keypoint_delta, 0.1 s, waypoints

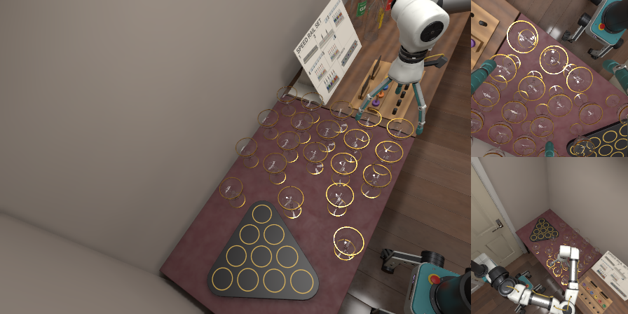R 324 762 578, -2 100 -6, -46 -6 -89, 175, tips 0 -96 200, 83 48 200, -83 48 200. Base. Camera 1069, -17 83 53, 98 20 0

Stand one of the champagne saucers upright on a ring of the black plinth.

R493495484502496504501504504
